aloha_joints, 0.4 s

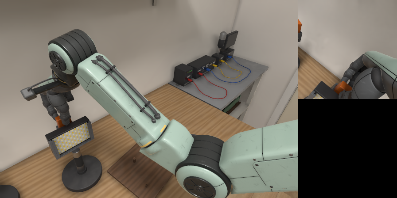R joints -9 40 88 -10 -92 13, 777 99 265, 0 0 -100, 99 -13 0, 16, tips 20 38 149, 30 74 150, 6 72 150, -14 51 67. Torso joints 769. Base. Camera 336 297 641, 45 -67 -59, -82 -58 3
[-0.164, 0.692, 1.541, -0.172, -1.611, 0.229, 0.14, 0.020, 0.038, 0.149, 0.030, 0.074, 0.150, 0.006, 0.072, 0.150, -0.014, 0.051, 0.067, 0.769, 0.000, 0.000, 0.000]

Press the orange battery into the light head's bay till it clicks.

[-0.164, 0.692, 1.540, -0.172, -1.610, 0.229, 0.25, 0.020, 0.031, 0.149, 0.030, 0.082, 0.150, 0.006, 0.081, 0.150, -0.014, 0.050, 0.071, 0.769, 0.000, 0.000, 0.000]
